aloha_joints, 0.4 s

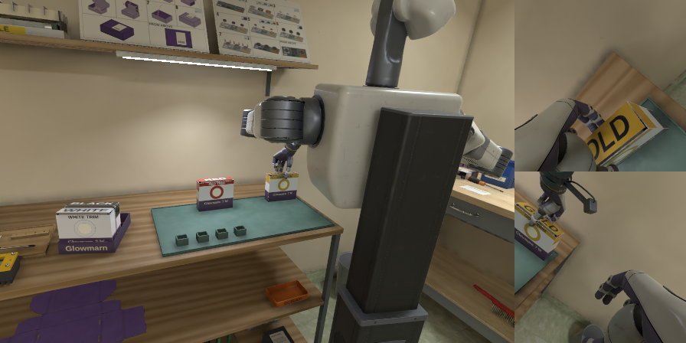R joints 38 65 -41 124 50 -65 36, 517 -259 226, 9 2 -100, 96 26 9, 55, tips 15 11 124, 23 82 125, 6 82 126, -10 40 66, -21 39 60. L joints 79 3 -96 55 57 -78 65, 667 28 129, -24 16 -96, -96 -21 21, 54, tips 15 -13 124, 24 -81 126, 6 -81 126, -10 -40 66, -22 -39 59. Torso joints 790. Camera -603 414 564, 93 -19 -31, -18 -98 7
[1.383, 0.060, -1.672, 0.952, 0.997, -1.357, 1.138, 0.56, 0.015, -0.013, 0.124, 0.024, -0.081, 0.126, 0.006, -0.081, 0.126, -0.010, -0.040, 0.066, -0.022, -0.039, 0.059, 0.663, 1.132, -0.712, 2.157, 0.865, -1.142, 0.632, 0.58, 0.015, 0.011, 0.124, 0.023, 0.082, 0.125, 0.006, 0.082, 0.126, -0.010, 0.040, 0.066, -0.021, 0.039, 0.060, 0.790]

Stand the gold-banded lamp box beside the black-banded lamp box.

[1.384, 0.061, -1.672, 0.953, 0.997, -1.357, 1.138, 0.30, 0.015, -0.020, 0.124, 0.024, -0.071, 0.126, 0.006, -0.072, 0.126, -0.010, -0.040, 0.066, -0.021, -0.039, 0.059, 0.664, 1.132, -0.712, 2.157, 0.865, -1.142, 0.632, 0.57, 0.015, 0.012, 0.124, 0.023, 0.082, 0.125, 0.006, 0.082, 0.126, -0.010, 0.041, 0.066, -0.021, 0.039, 0.060, 0.790]
